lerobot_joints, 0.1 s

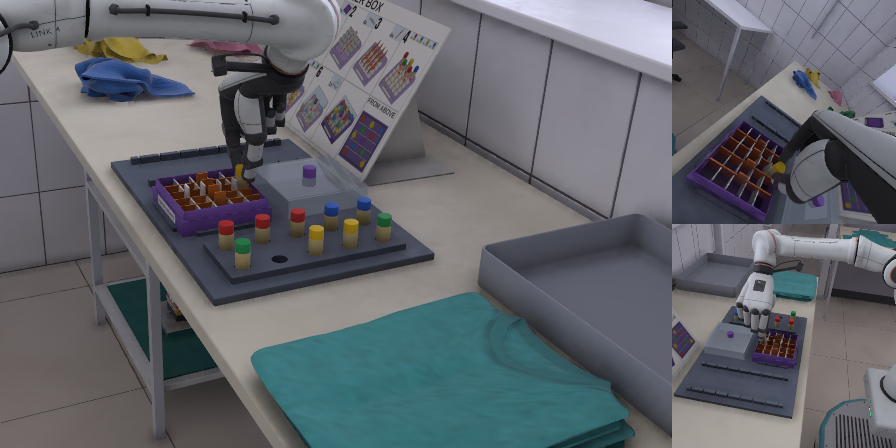R joints 6 25 71 3 110 -134, 629 77 942, -1 4 -100, -1 100 4, 5, tips 22 47 176, 23 85 178, 9 62 97, -14 59 86, -30 57 78. Torso joints 301. Base. Camera 138 -1096 1460, 44 79 -43, 88 -47 5
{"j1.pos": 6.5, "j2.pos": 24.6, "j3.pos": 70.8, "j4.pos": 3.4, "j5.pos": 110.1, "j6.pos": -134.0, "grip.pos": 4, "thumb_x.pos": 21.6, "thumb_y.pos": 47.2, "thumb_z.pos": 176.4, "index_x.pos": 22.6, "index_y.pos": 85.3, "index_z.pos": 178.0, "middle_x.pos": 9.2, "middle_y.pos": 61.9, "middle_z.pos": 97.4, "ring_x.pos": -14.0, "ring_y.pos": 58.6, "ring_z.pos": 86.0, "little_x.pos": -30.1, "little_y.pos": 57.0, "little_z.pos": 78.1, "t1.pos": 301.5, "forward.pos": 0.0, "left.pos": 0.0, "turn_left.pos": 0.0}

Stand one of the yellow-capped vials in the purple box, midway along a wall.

{"j1.pos": 6.5, "j2.pos": 24.5, "j3.pos": 72.4, "j4.pos": 4.4, "j5.pos": 108.2, "j6.pos": -134.1, "grip.pos": 0, "thumb_x.pos": 22.6, "thumb_y.pos": 50.2, "thumb_z.pos": 175.4, "index_x.pos": 22.6, "index_y.pos": 83.3, "index_z.pos": 177.0, "middle_x.pos": 9.0, "middle_y.pos": 61.8, "middle_z.pos": 97.2, "ring_x.pos": -14.2, "ring_y.pos": 58.9, "ring_z.pos": 85.5, "little_x.pos": -29.5, "little_y.pos": 56.9, "little_z.pos": 78.1, "t1.pos": 301.5, "forward.pos": 0.1, "left.pos": 0.2, "turn_left.pos": 0.0}
